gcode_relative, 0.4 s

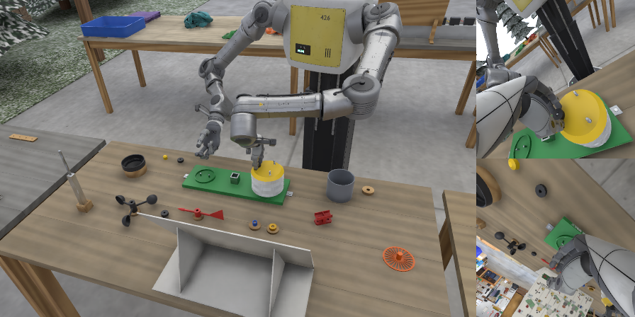R 622 -218 129, 94 30 16, 15 7 -99, 19, tips 16 33 134, 26 68 136, 6 69 135, -11 43 71. L 578 9 122, 0 -1 -100, 92 40 -1, 20, tips 15 -31 134, 26 -68 134, 7 -68 135, -11 -47 61. Base. Camera 1369 545 847, -64 -50 -59, -57 82 -7

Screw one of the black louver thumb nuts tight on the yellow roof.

T1 G91 G1 X-0.3 Y0.7 Z0.4
T2 G91 G1 X0.2 Y0.6 Z-0.6 A0.1 B-0.2 C40.2 S24.4
T2 M100 (thumb) -0.4 1.9 -0.1
T2 M100 (index) 0.2 -2.0 0.4
T2 M100 (middle) 0.0 -2.2 0.0
